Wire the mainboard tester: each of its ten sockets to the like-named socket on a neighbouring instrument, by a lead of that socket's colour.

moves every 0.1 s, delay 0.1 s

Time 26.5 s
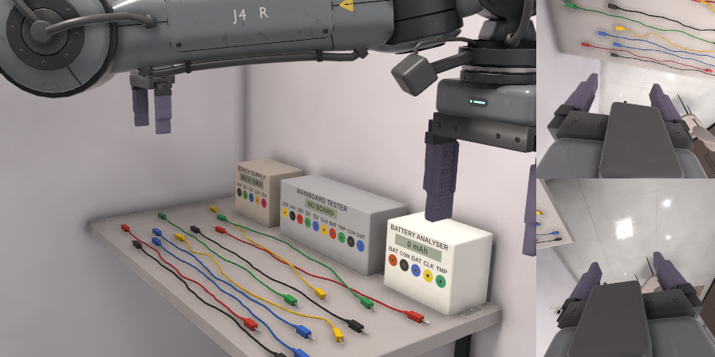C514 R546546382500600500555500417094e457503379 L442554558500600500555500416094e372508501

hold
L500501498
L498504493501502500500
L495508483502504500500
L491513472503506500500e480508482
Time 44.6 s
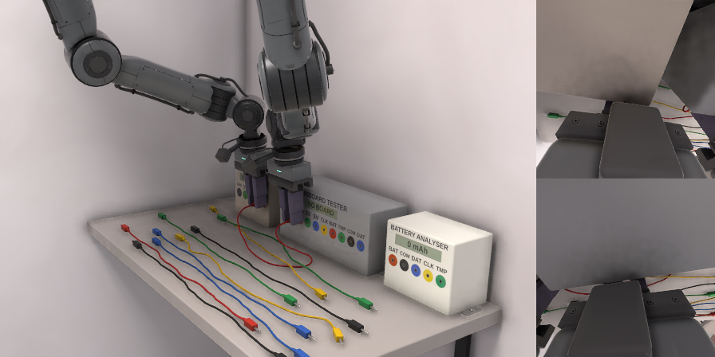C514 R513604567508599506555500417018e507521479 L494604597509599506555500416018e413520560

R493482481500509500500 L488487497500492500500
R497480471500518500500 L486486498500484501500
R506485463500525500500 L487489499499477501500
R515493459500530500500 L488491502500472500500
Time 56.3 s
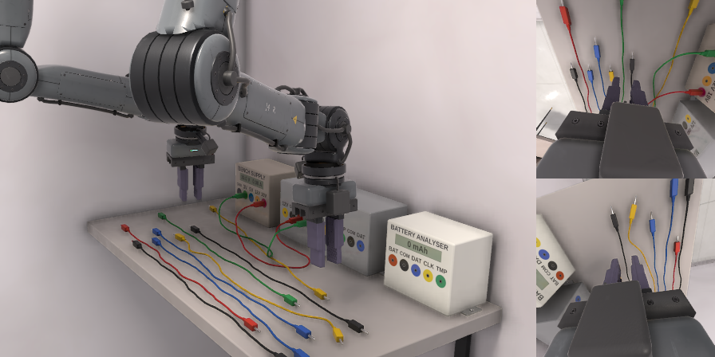C514 R525597479503600491406499466022e472514417 L455599580495600509586499551022e381524532

R506512461500525500500e461494514 L489511487500483500500
R504515472499516499500e475497515 L492512490500491500500
R503515483499507499500e488499511 L495512493
R502512491e496501505 L497508496
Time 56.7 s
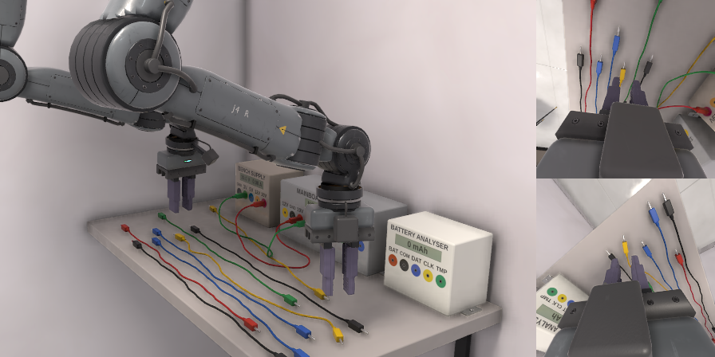C514 R526602468501600490401500486022e459512424 L452603577494600508579500561022e379524530

R500507496e499501501 L499504498
R500503500
hold
hold
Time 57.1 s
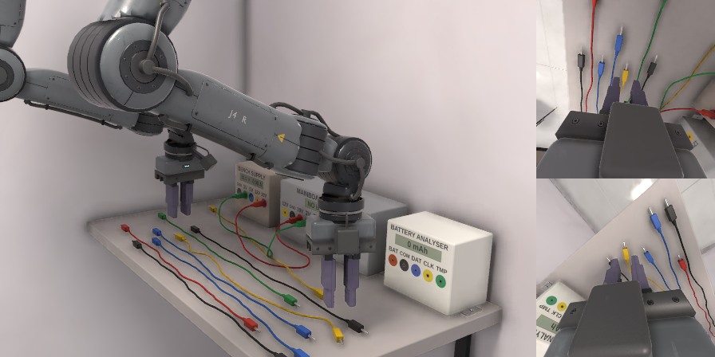C514 R526604467501599490401500486022e459513424 L451604576494600508579500561022e379524529

L500500500
R500501500 L500502500
R500507502 L501508499
R499515503 L502514498e504501504
R499522504 L502521497500499500500
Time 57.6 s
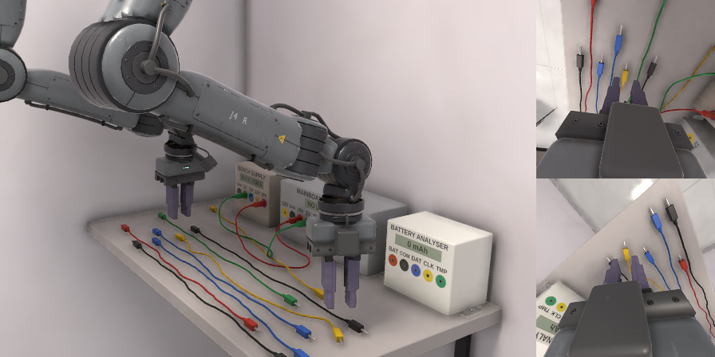C514 R526607467501599490401500486022e460514425 L452607576494600508579500561022e380524530

R499525504 L501525498
R500520502e506505507 L501520498
R500513500e504502503 L501513500
R500508500e502501503 L500509500
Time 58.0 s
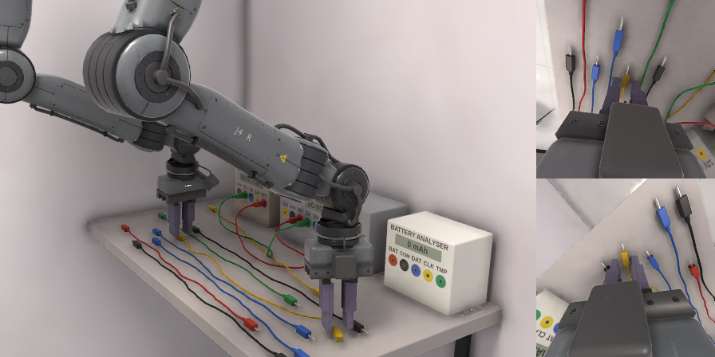C514 R526616469501599490401500486022e462516429 L452616575494600508579500562022e383525531

R500505500500501500478e501501502 L499506500500500500478
R500503500e501501501
hold
hold
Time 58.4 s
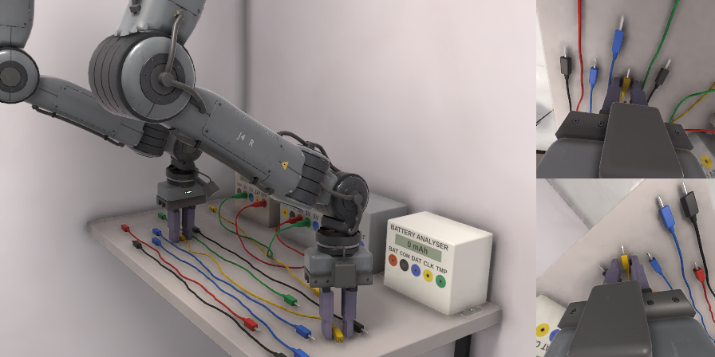C514 R526618469501599490401500487012e463516429 L452618575494600508579500562022e384525531

hold
hold
R500499500 L500499500
R499492503 L501495499
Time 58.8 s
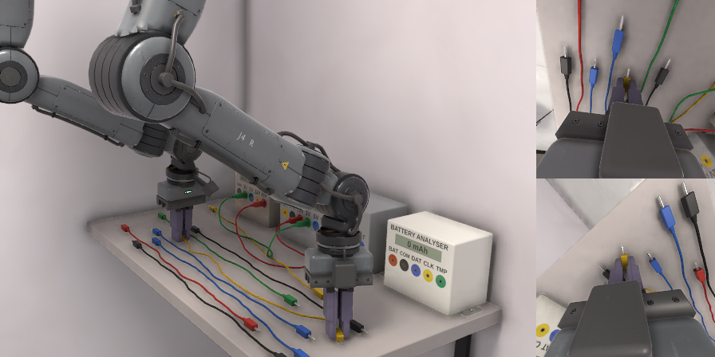C514 R526618469501599490401500487010e463516429 L452618575494600508579500562010e384525531

R499484507 L502489497
R498471514 L504481495
R497460522 L506473495500501500500
R495456532 L510467497500505500500
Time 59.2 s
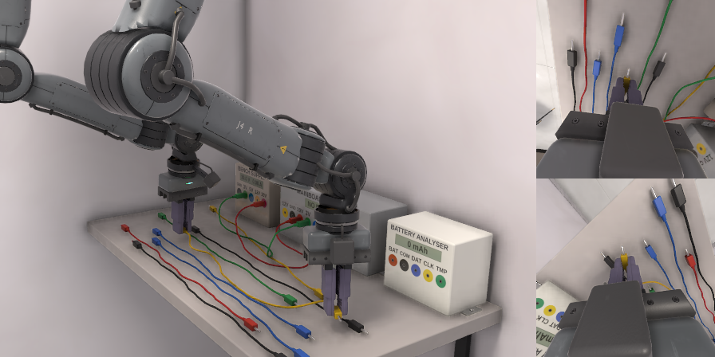C514 R525605475502599490401500487010e464515424 L454610573494600508579499561010e381524530

R490458541500498500500 L513467500499511501500
R486468549500492500500 L514475506500518500500
R484480552500484501500 L514485509500523500500
R484491550500476501500 L512492511500525500500
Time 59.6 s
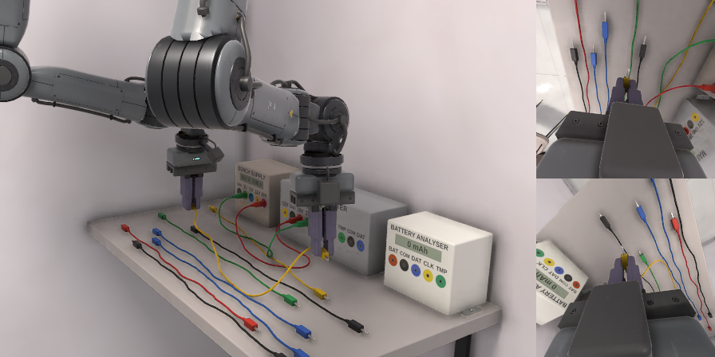C514 R519591495503599490403500474010e486518420 L460599575496599509592500539010e381524534

R485497547501471501500 L513494513499525500500
R485500546501469500500 L513497513499525500500
R484500547501468500500 L514499514500525499500
R485500546500468500500 L513499515500525499500
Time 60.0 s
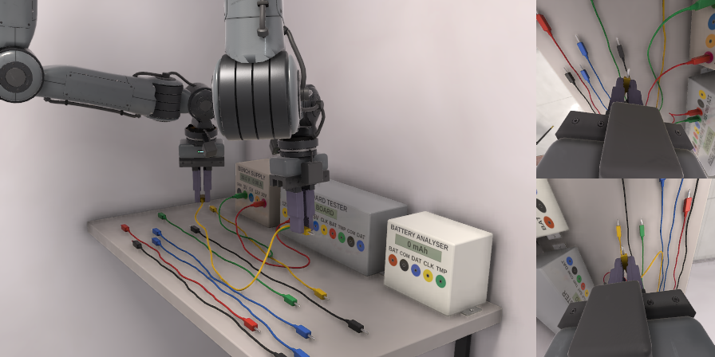C514 R513591516507599493425501433010e497522432 L466597581500600510600499500010e386525537

R484500546500468501500 L512500515500525500500
R485500546501468501500 L513500515500525499500
R485499546501469500500 L513500514500525499500
R485500545501469500500 L513501513500525500500e514499516
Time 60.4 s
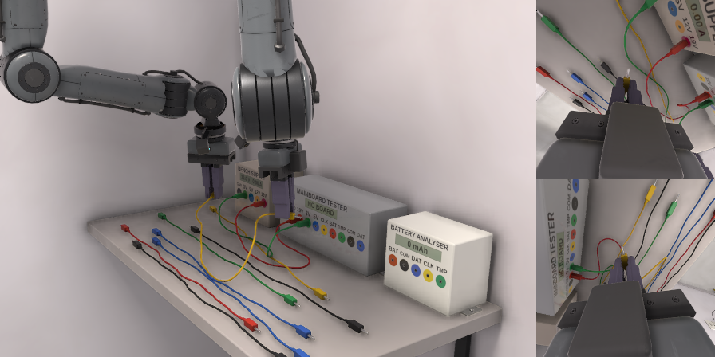C514 R506591536510600497466500406010e500525448 L471597587505600508592499462010e391525540

R485500545501469500500 L513502514500525500500
R484500546501468500500 L513504515500525500500
R486502545500468500500 L513505513499524499500
R489507544500469501500 L512506512500522499500
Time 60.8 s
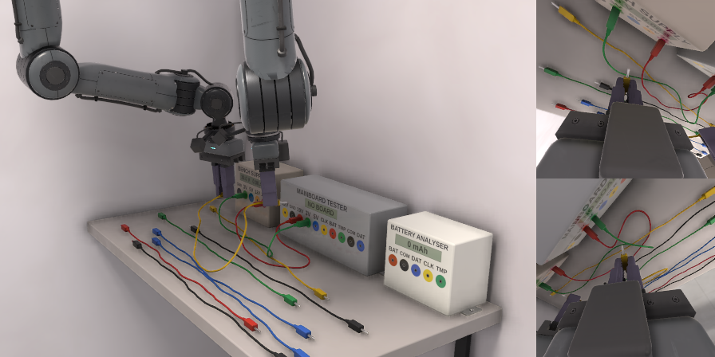C514 R499591557510599502515501401010e500524466 L477599593508600506571498430010e398524549

R493513543501470501500e504491543 L512507511500519500500
R499519536501474500500e509489539 L512509511500512500500
R505523528501481500500 L514510510500506500500
R506523517500489501500 L510510507
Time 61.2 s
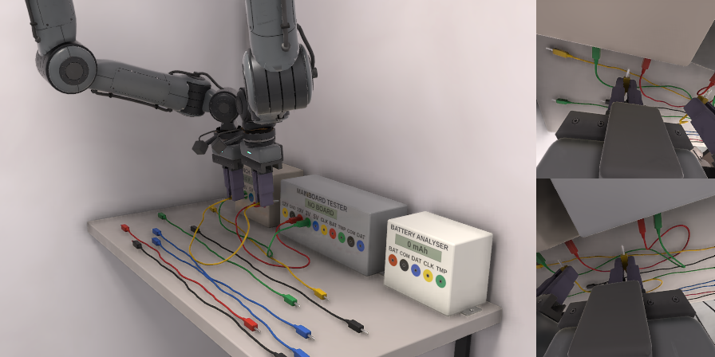C514 R498599573508599506552501415010e502520484 L483603598509600504555498417010e404522557

R507518509 L506507505
R505511505 L504505502
R503506502 L502502501
L501501500
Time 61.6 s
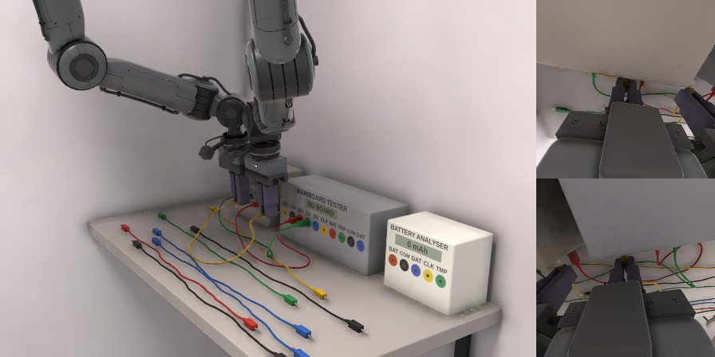C514 R501605576507600506555501417010e503517489 L485605600509600504555499417010e407521559

hold
R500500500
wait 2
R503500502501500499500 L503500502
R506500504 L506500504
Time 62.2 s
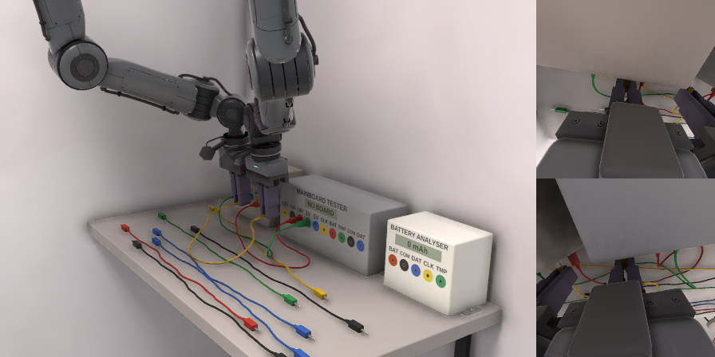C514 R501605576508599507555502416010e503517489 L485605600509600504555499417010e407521559

R507500505 L508499505500500499500
R506500505 L507499505
R506499504501500499500 L505499504
R505498503 L506498503501500499500
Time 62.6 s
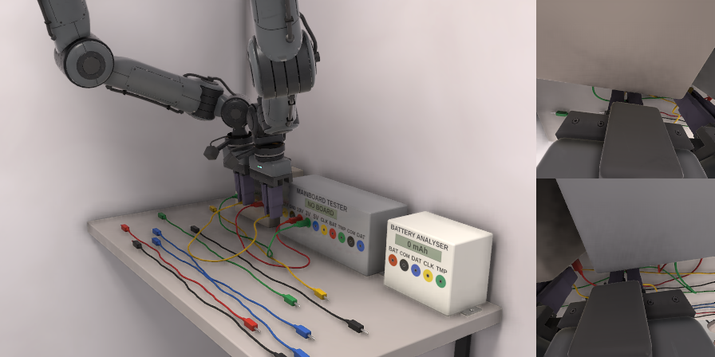C514 R503605578508599507555502417010e504516491 L488605602509600504555498417010e410520561

R505498503 L505497503
hold
hold
R515495509502502498500 L515493509501500497500
R524492515 L525488515502500496500
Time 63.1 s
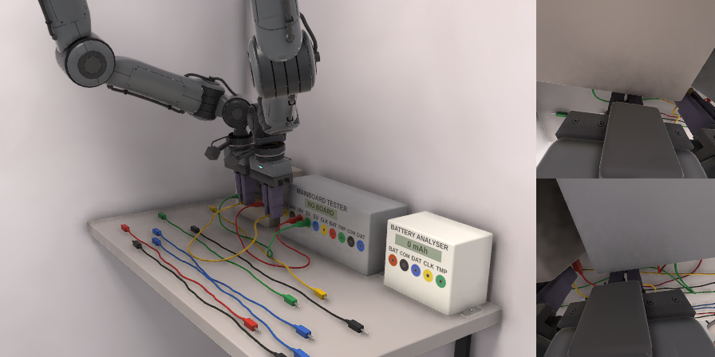C514 R504605578508599508555502416010e505516492 L489605602509599504555498417010e412519562

R528490517502502497500 L529485517503499495500
R531489519504503495500 L532483518503499493500
R531488519 L532481519504500492500
R533487520 L534480520
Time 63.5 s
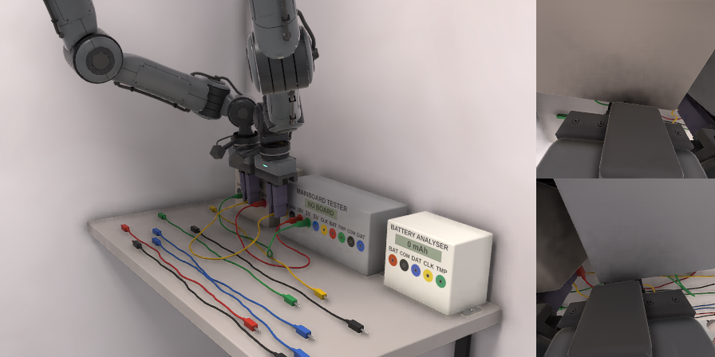C514 R505605579507600507554502416010e505514495 L490605603509600503555498417010e416517564

L534480520
R532487520 L533481519
R526490517504502495500 L527484516503499493500
R520492512 L520488512503499494500
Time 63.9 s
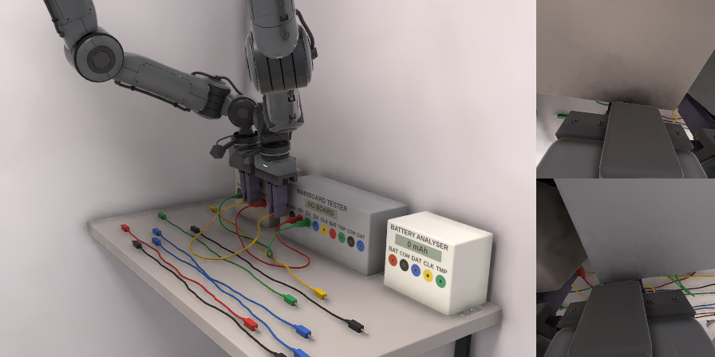C514 R505605579506600506555502416010e505514495 L490605603508600503555498417010e416517564

R513495508503501496500 L512492507502500496500
R506498504501500497500 L505496503502500498500
R502500501500500498500 L500499500501500499500
R498501498500499499500 L496501497
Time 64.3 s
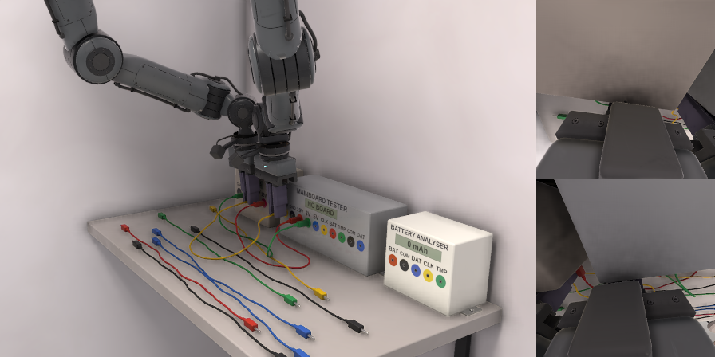C514 R505605579508599507555501416010e504515493 L490605603508600504555499417010e413519562

R498501498 L495502497500501500500
R497501498
hold
R497501498
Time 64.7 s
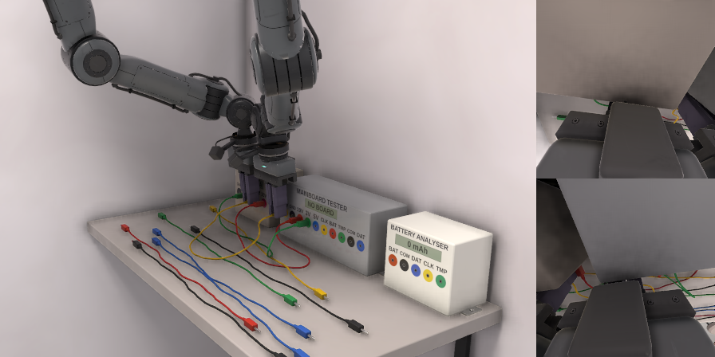C514 R505605579509599507555501417010e504516492 L490605603510599505555499416010e412519562

R497501498500500501510 L495502497499500501510
R498501499500500501504 L497501498499500501504
R500500500500500500508 L499501500499500501508
L500500500
